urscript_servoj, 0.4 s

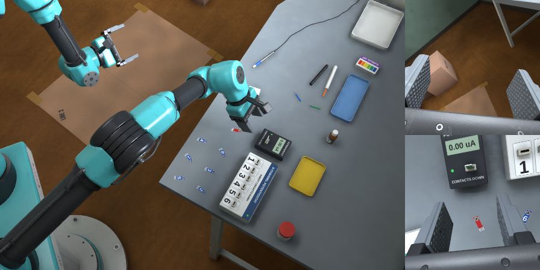R joints -22 69 62 -56 63 106, 826 -24 114, 29 -40 -87, -81 -59 1, 55. L joints 11 35 136 7 -78 119, 569 390 150, 95 26 -15, 10 -76 -64, 94. Camera 434 -547 1244, 18 42 -89, 92 -40 0
servoj([-0.3849, 1.2094, 1.0840, -0.9727, 1.0935, 1.8500]) # right
rq_move(105) # right
servoj([0.1856, 0.6102, 2.3800, 0.1166, -1.3631, 2.0776]) # left
rq_move(0) # left

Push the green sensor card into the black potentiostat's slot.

servoj([-0.3874, 1.2084, 1.0862, -0.9697, 1.0958, 1.8515]) # right
